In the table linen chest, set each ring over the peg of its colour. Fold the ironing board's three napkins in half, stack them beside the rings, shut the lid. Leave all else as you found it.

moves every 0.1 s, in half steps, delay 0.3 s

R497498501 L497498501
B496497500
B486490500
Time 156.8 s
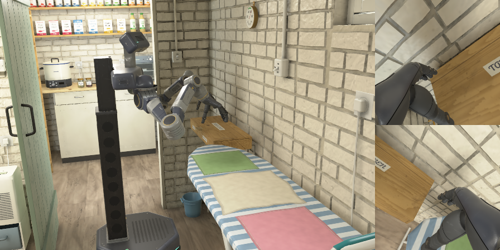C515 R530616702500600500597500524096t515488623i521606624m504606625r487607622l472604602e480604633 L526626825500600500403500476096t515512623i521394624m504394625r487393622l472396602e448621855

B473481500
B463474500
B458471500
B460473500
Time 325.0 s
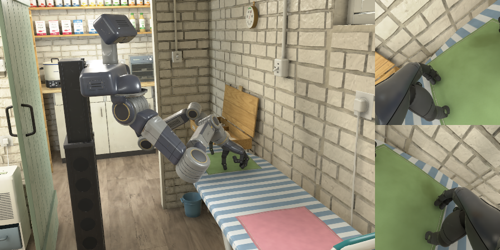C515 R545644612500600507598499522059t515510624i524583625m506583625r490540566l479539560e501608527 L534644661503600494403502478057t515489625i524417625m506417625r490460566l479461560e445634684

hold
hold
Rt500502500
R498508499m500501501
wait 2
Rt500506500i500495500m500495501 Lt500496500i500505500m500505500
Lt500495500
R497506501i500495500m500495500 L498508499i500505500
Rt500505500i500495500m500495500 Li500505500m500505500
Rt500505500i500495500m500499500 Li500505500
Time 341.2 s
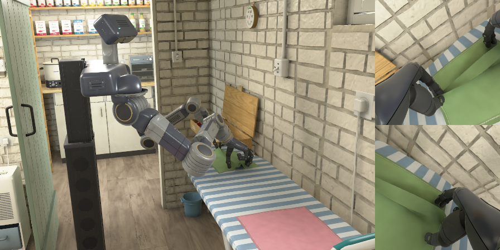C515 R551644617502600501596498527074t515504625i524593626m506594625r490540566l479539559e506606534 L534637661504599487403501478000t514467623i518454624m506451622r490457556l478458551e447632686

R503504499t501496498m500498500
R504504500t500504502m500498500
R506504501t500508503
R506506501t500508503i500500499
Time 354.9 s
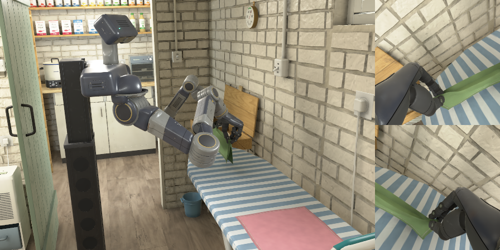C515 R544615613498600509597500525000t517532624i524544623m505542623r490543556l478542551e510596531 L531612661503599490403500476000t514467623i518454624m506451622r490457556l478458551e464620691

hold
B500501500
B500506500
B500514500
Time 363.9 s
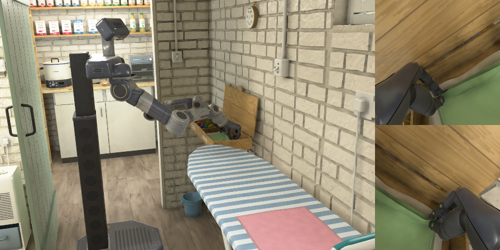C515 R561653733514598512596483524000t517532624i524544623m505542623r490543556l478542551e484605655 L549653781519598494404518476000t514467623i518454624m506451622r490457556l478458551e438623796

Rt500520493i497498498m500500498r500499502l500499501 Lt503488497i503505498m500499500r500501502l500501501
Rt499507498i500511502m501514501r500499504l501499503 Lt502498500i505494501m501490502r500502506l501502505
Rt498496501i501518502m501522503r500497507l501497506 Lt501505502i503483502m501484503r500501506l500501505
Rt498492501i499516500m500522502r500498508l501498507 Lt500507502i503481501m500486503r500502508l501502507
Ri499514500m500514502r500499505 Li502485500r500501505
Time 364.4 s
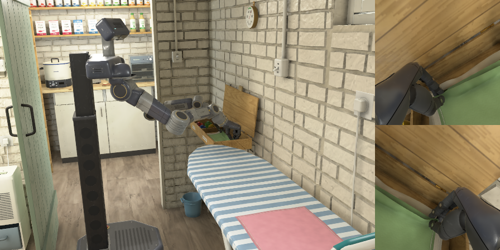C515 R561653733514598512596483524000t517533624i524546624m506544623r490542557l478541551e484605655 L549653781520598494404518476000t514467623i520453624m506449622r490458557l478459551e438623796

Rt500496500i499506500m500505500r500500502 Lr500501503
Rt500499500r500500501l500500501 Li500498500r500500501
Rm500499500r500500501
hold
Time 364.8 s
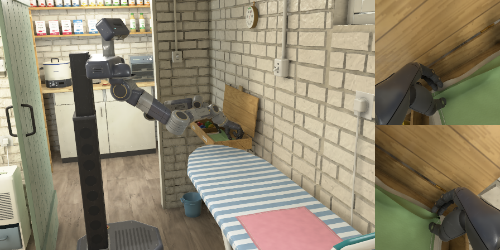C515 R561653733514598512596483524023t515528624i523565625m506567625r490540565l479539559e484605655 L549653781520598494404518476023t515472625i524435625m506434626r490460565l479461559e438623796

Lt500499500i500501500
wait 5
L497498498
hold
hold
hold
R506492501501500494500 L508492503502500497500
R514484504504500490500 L516484505503500492500
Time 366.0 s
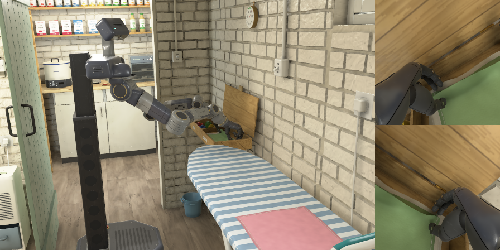C515 R561653733514598512596483524024t515527624i523566625m506566625r490540566l479539559e484605655 L549653781520598494404518476023t515472625i523434625m506434626r490460566l479461559e438623796

R514478504503500492500 L514476504502500489500
R511472502503500492500e509488501 L509472501501500491500
R502470501 L502470501
R498470499 L497470501501500498500
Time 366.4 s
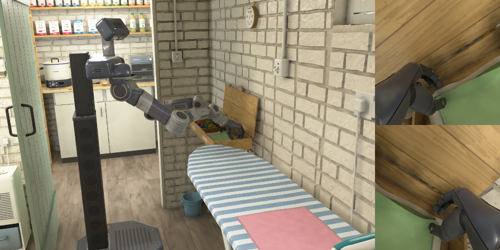C515 R564651734519597514595479523024t515527624i523566625m506566625r490540566l479539559e484605655 L551651782523597495405521477023t515472625i523434625m506434626r490460566l479461559e439622796

R496470500 L496470500
R494470499 L496470500e510486511
R494470499499500502500 L494470499499500502500
R492472497498500503500 L492472497500500504500
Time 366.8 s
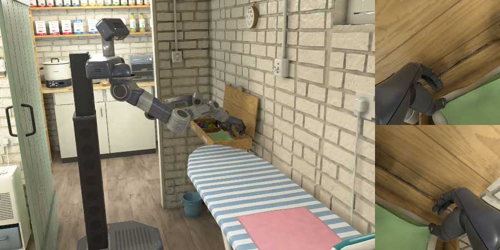C515 R565645734521597515594476523024t515527624i523566625m506566625r490540566l479539559e485603654 L552645782526596496406524477023t515472625i523434625m506434626r490460566l479461559e439622796

R488474497498500503500 L488474497500500504500
R486474496500500504500 L486474496498500503500
R483474497500500504500 L483474497500500504500
R479474496498500503500 L480474495500500504500
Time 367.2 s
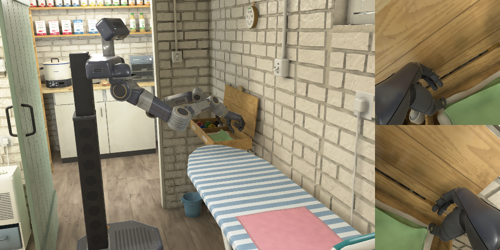C515 R564639734520597514595477523024t515527624i523566625m506566625r490540566l479539559e486600653 L551639782525597496406523477023t515472625i523434625m506434626r490460566l479461559e441619798

R477476495499500506500e505486492 L477476495499500506500
R477478495e505486492 L477478495
R486486496 L486486496
hold
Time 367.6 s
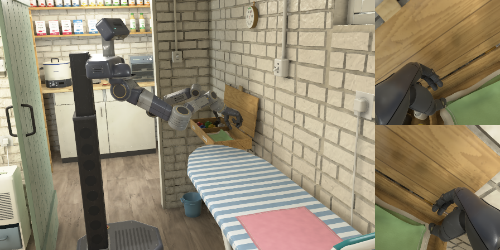C515 R560633733517598513595481523024t515527624i523566625m506566625r490540566l479539559e487599652 L547633781521598495405519476023t515472625i523434625m506434626r490460566l479461559e441619799

hold
hold
R491516504500500504500t500503500i500496500m500496500 L494516499498500503500t500495500i500504500m500505500
R483534508502500508500t500504500i500495500m500495500 L489534495496500507500
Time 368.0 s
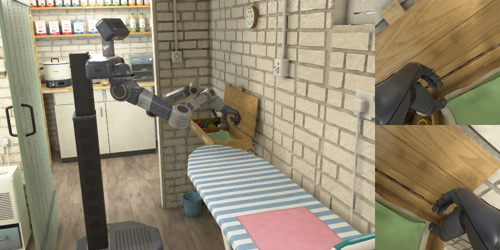C515 R558631732515598513596482523024t515527624i523566625m506566625r490540566l479539559e487597650 L545631780520598494405518476023t515472625i523434625m506434626r490460566l479461559e441619800

R482542510502500508500t500504500 L488542493495500508500t500498499i501500500m500501499
R486540508502500508500t500501500i500499500m500499500 L490542494495500508500t501492498i500503499m500503498r500500499
R488542504501500510500t501507498i500496499m500496498r500500499l500500499 L490542496496500507500t500499500i500502500m500501500r500500501
R489540503502500508500t500502500i500499500m500499500r500500501l501500500 L492540497496500507500
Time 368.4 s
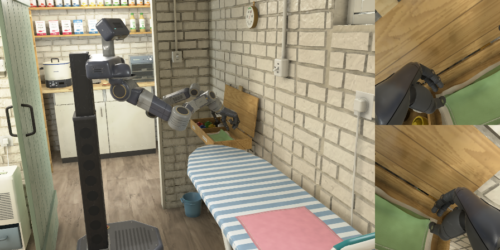C515 R555636734511598514596486523017t515530624i524562625m506562625r490540566l479539559e487599651 L544636779516598492404514476015t515468625i524438625m506438626r490460566l479461559e441620799

R489540503503500507500t500505499i500497499m500497499r500500499e496510507 L492540497497500505500r500500501
R493542500501500506500t501511497i499494498m500494498r500500497l500501498 L492542497498500503500
R494542499t500498501i500501501m500501501r500500501l500500501 L493542500
R494540499i500503501r500500501l500500501 L494538499
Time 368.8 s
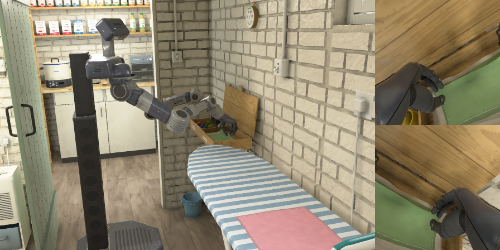C515 R553646735505599515597492523010t516534623i524560625m506560625r490540566l479539559e485603652 L542646779511599489403508476012t515466624i524439625m506439625r490460566l479461559e439622797

R496524500r500500502 L496522500
L498506499
hold
hold
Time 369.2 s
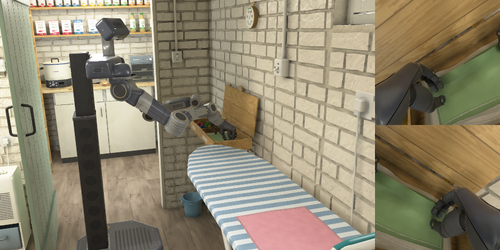C515 R552655735502599515597494523010t516534624i523560625m506560625r490540566l479539560e483606653 L541655778509599488403506476013t515467625i524439625m506439625r490460566l479461559e436624796

hold
R498498499 L497500501
R498500499
R498502499 L498502499
R497504501 L498504499
hold
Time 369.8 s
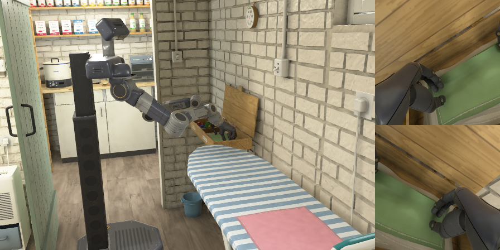C515 R552655735503599515597494523013t515533624i523560625m506561626r490540566l479539560e483606653 L541655778510599488403506476013t515467625i524439625m506439625r490460566l479461559e436625796

R497502501 L498504499
R498502499 L498504499m501500500
R498504499 L498504499
hold
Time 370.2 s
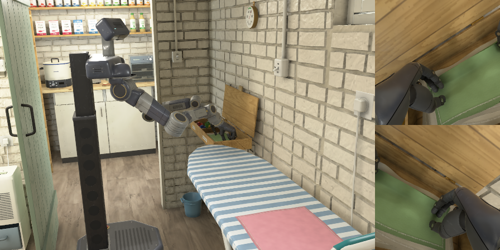C515 R552656735503599515597494523013t515533624i523560625m506561626r490540566l479539560e483607653 L541656778510599488403506476013t515467625i524439625m506439625r490460566l479461559e436625796

R499502502 L498504499
Rt499500500 Lt500501500
Rm500501500
hold
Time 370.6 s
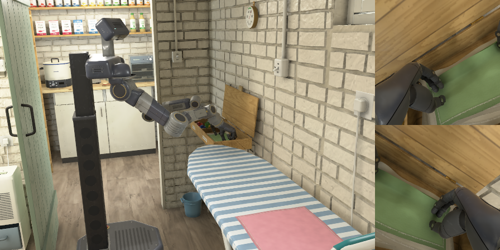C515 R552656735503599515597494523013t515533624i523560625m506561626r490540566l479539560e482607653 L541656778510599488403507476012t515467625i524439625m507439625r490460566l479461559e436625795

R500502500t500491500i500508500m500510500 L500504500499500502500t500510500i500492500m499491500
R503502499500502500500t500480499i500517500m500520499 L502504501t500521499i500483500m499480500
R504502500t500473498i500520500m500526498 L504504500t501528498i500481500m499473499
R504500500t500474498m499521498 L504504500t500526498m499478499
R503500502t500480498m500506500 L502504501t500521498i500494500m500493500
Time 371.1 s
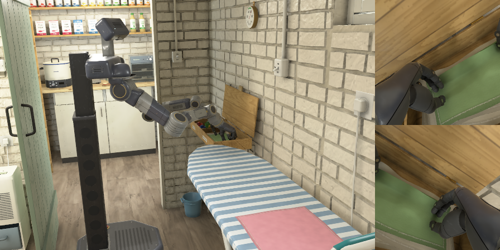C515 R552656735503599515597494523015t515532624i523562625m506563625r490540566l479539560e483607654 L541656778509599488403506476015t515468624i524438625m507438625r490460566l479461559e436624796

R505500503t500492500i500499500m500500501 L503502502t500508500i500501500
R505500503t500513502i500493500m500492501r500500499l500500499 L503502502t500490502i500506500m501507501r500500498l500499499
R504500500t501528500i499488499m500489499r500500497l500500497 L504502500t499497502i500499500m500503500r500500499l500499500
R504500500t499505501i500503500m500497501r500500501l501500500 L506504501t499495501m500503500
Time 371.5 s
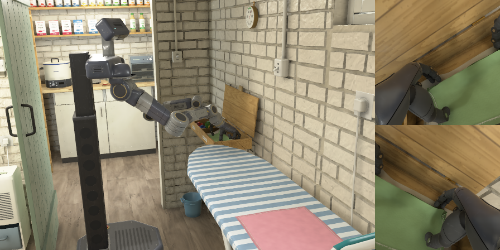C515 R553657735503599515597494522065t516505622i523581625m506588624r490540566l479539560e483606655 L543656778509599488403506476063t516494622i524419625m506412624r490460566l479461559e437624796

R506502501t499497500i500499500m500500501r500500501l500500501 L506504501t499496500r500500501l500500501
R508500503t500504500i500493500m500494500r500501500l500501500 L505504503t499494500
R506502501t500514498i500486498m500490498r500500497l500500497 L505504503t500490501i500506500m500504500r500500499l500500499
R504502500t499497500i501508500m500503500r500500501l500500501 L506504501t499495500i500499500m500500501r499500500l501500500
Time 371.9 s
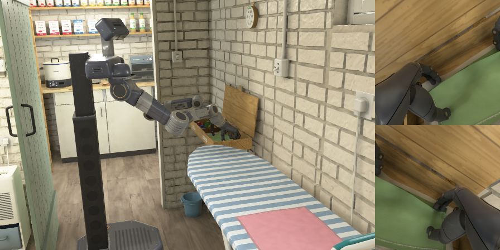C515 R555656735502599515597494522041t516520624i523574625m506578624r490540564l479539558e484606656 L544656779509599488403505475061t516494624i524420625m506418625r490460565l479461559e439623796

R504500500t499490501l500500501 L506504501t500491500i500503500m500503500r500500499l501500500
R503500502t499486501r500500502l500500502 L503506502t499498500i500497500m500498500r500500501
Rt499489500i500504500
hold
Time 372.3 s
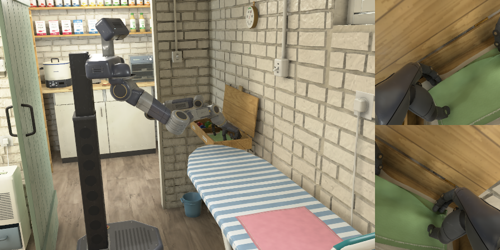C515 R556657736503599515597494522033t516523623i523568624m506574624r490540564l479539557e484605657 L545656779508599488403505475054t516490624i524421625m506420625r490460565l479461559e440622796

R498502499t499494500 Lt499499500
hold
hold
Rt499499500
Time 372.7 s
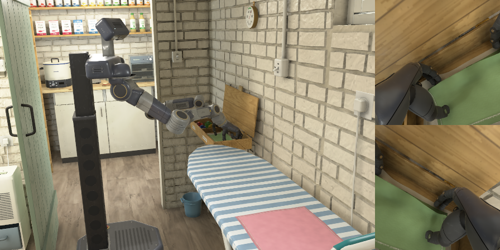C515 R557656736503599515597494522056t515510624i524581625m506581625r490540566l479539559e484605657 L546656779509599488403505475055t515489624i524419625m506418625r490460566l479461559e440621795

R498496499t499498500i500502500m500502500 L497500501t499500500i500498500m500498500
R498468499 L497472501
R495436497 L497440498t499501500
R483422482t500502500e510474473 L484422488
R472426466t501503500e503478457 L470424476t500501500
R467442451 L462440467
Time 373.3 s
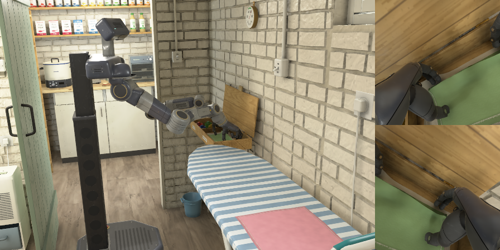C515 R557654736502599515597494522061t514507624i524583625m506583625r490540566l479539559e485604657 L546654779508599488403505475056t515488624i524417625m506417625r490460566l479461559e441621796

R466460446499500502500 L462460460
R467476444t500501500 L464478456501500503500
R471486444496500502500 L468486454502500504500
R472490443494500501500 L471488451503500502500
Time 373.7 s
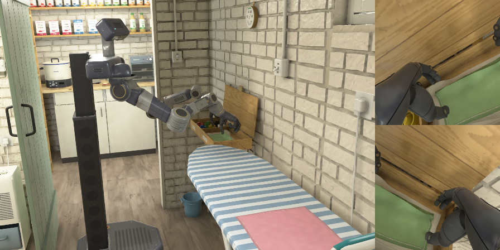C515 R552639729503599515597493522059t515509624i524583625m506583625r490540566l479539559e485601648 L541639775509599488403506475058t515489624i524417625m506416625r490460566l479461559e441620797

R472490440e475500454 L472490447503502502500e509496489
R473490438497500501500 L472490443502502504500
R475492435496500502500 L473490438502500504500
R474494432494500501500 L475492435503500502500
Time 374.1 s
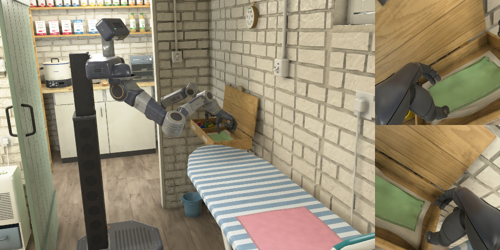C515 R546635717502599513597495522058t515510624i524583625m506583625r490540566l479539559e479602637 L534635765508599489403505475058t515489624i524417625m506416625r490460566l479461559e441622794

R476492429494500501500e460500454 L477494431503502502500
R476492426e459496453 L477494427
R478494422497500501500 L479494423502500501500
R477496420494500501500 L481494417503500502500
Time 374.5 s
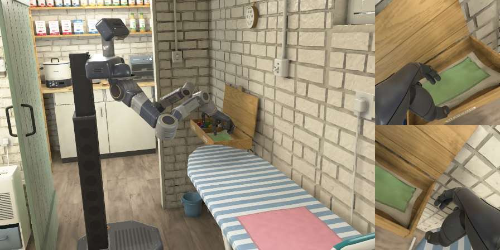C515 R541633702502599510597496522058t515510624i524583625m506583625r490540566l479539559e472603627 L528633751506599492403504476058t515489624i524417625m506416625r490460566l479461559e444621790

R478496418 L481496413502502504500
R480496415496500502500e444496461 L482496411502502504500
R481496410e446492466 L484498408
R482496408496500500500e442494468 L485498403502500501500
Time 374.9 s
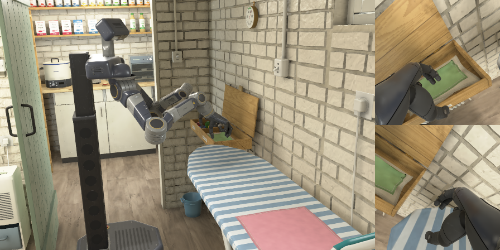C515 R536632684501600507598497522058t515510624i524583625m506583625r490540566l479539559e461603616 L524632734504600494403503477058t515489624i524417625m506416625r490460566l479461559e449619782

R484498412496500500500e446494473 L486498406503500502500
R489498446 L491496443
R494498482 L496498483
hold
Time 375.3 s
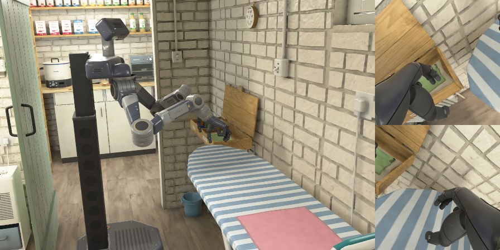C515 R532631664501600505598498522058t515510624i524583625m506583625r490540566l479539559e447603608 L521632713502600496403501477058t515489624i524417625m506416625r490460566l479461559e454614769

hold
hold
hold
B500499500
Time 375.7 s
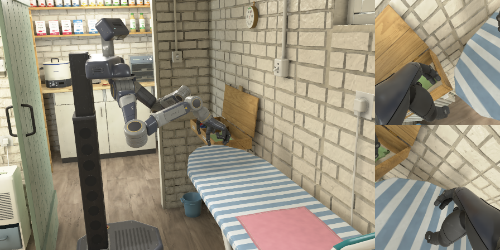C515 R531632657500600504597499522058t515510624i524583625m506583625r490540566l479539559e443602606 L520632705501600497403500477058t515489624i524417625m506416625r490460566l479461559e456611763

B500496500
B500491500
B500486500
B500481500
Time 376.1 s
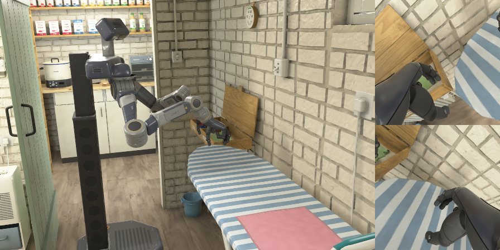C515 R531631656500600504598499522058t515510624i524583625m506583625r490540566l479539559e443602606 L520632705501600497403500477058t515489624i524417625m506416625r490460566l479461559e456611763

B500476500
L498498499 B500472500
B500468500
B499464500
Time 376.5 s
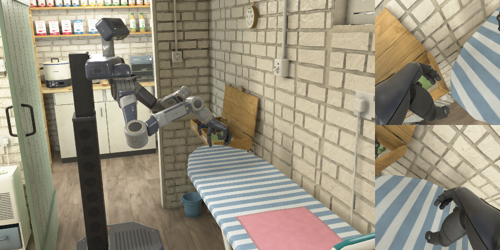C515 R532631651500600504598499522058t515510624i524583625m506583625r490540566l479539559e444602600 L522632700501600497403500477058t515489624i524417625m506416625r490460566l479461559e457611758

B499460500
R497498501 B500457500
B500453501
B500450501
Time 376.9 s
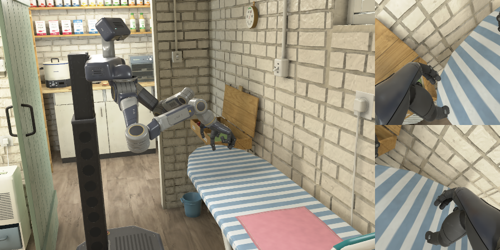C515 R535631637500600504598499522058t515510624i524583625m506583625r490540566l479539559e447602587 L525632686501600497403500477058t515489624i524417625m506416625r490460566l479461559e461611744

B500447500
B500445500
B499442500
B499440500
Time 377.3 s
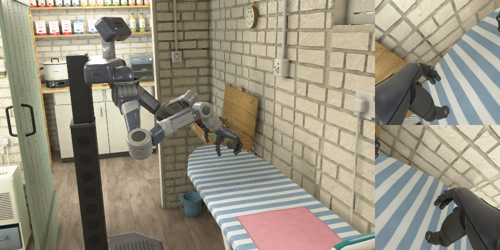C515 R540631618500600504597499522058t515510624i524583625m506583625r490540566l479539559e452602567 L530632666501600497403500477058t515489624i524417625m506416625r490460566l479461559e465611724

B500438500
B500437500
B500436500
B500436500
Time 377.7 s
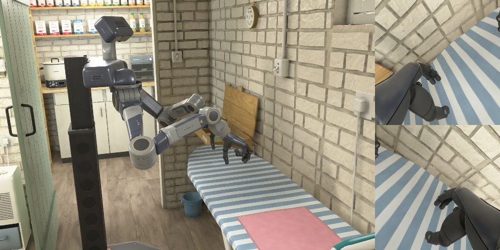C515 R546631593500600504597499522058t515510624i524583625m506583625r490540566l479539559e458602542 L535632641501600497403500477058t515489624i524417625m506416625r490460566l479461559e471611699

B499436500
B499436501
B500436501
B500436500
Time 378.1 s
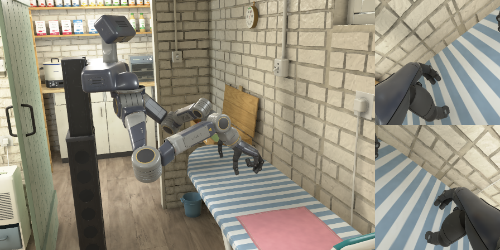C515 R553632565500600504597499522058t515510624i524583625m506583625r490540566l479539559e465602514 L542632613501600497403500477058t515489624i524417625m506416625r490460566l479461559e478611671

B499437500
B499439500
B500441500
B500443500
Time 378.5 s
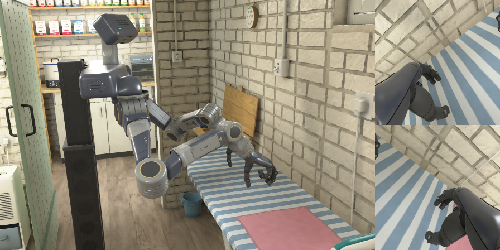C515 R560631537500600504597499522058t515510624i524583625m506583625r490540566l479539559e472602486 L549632586501600497403500477058t515489624i524417625m506416625r490460566l479461559e484611644

B500445500
B500448500
B500451500
B499455500
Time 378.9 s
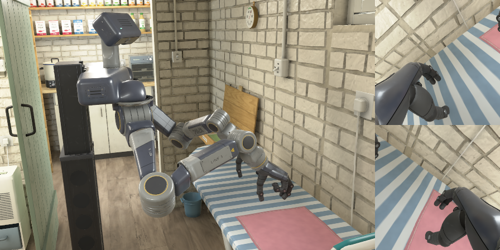C515 R566631511500600504597499522058t515510624i524583625m506583625r490540566l479539559e478602461 L555631560501600497403500477058t515489624i524417625m506416625r490460566l479461559e491611618

B499458501
B500462501
B500466500
B500470499
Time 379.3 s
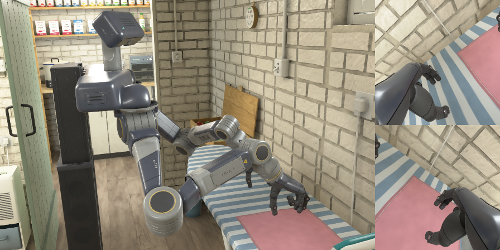C515 R571632490500600504597499522058t515510624i524583625m506583625r490540566l479539559e483602439 L560632538501600497403500477058t515489624i524417625m506416625r490460566l479461559e496611597

B500474500
B500478500
B500483500
B500488500
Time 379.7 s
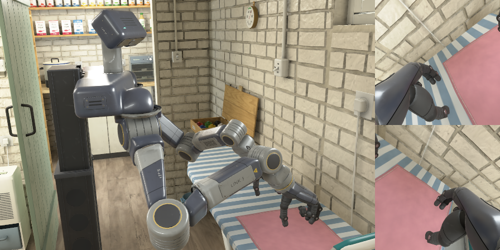C515 R575632475500600504597499522058t515510624i524583625m506583625r490540566l479539559e487602424 L564632523501600497403500477058t515489624i524417625m506416625r490460566l479461559e499611582

B500493500
hold
hold
hold
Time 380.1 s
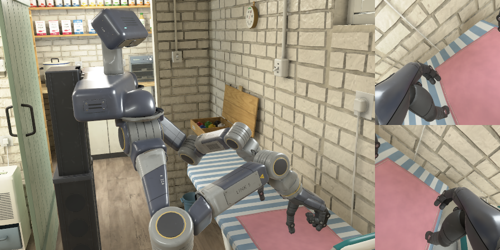C515 R577632467500600504597499523058t515510624i524583625m506583625r490540566l479539559e489602416 L566632515501600497403500477058t515489624i524417625m506416625r490460566l479461559e501611574

hold
hold
R499508497t500501500i500499500 L498508496t500498500i500502500m500503500
R499516494t500508500i499496500m500497500r500500499 L498516496t501493500i500503500r500500499
